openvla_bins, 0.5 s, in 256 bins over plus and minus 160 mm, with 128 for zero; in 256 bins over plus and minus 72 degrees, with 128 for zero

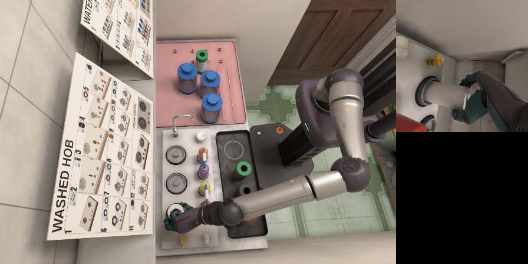R -80 292 887, -55 -18 82, -68 67 -30, 52, tips 14 13 124, 24 81 126, 6 79 125, -10 43 56, -22 41 51. Base. Camera 1881, 3 -38 -92

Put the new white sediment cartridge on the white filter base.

157 114 86 128 128 128 219 129 116 128 128 139 128 128 141 128 128 127 133 128 127 132 128 128 128
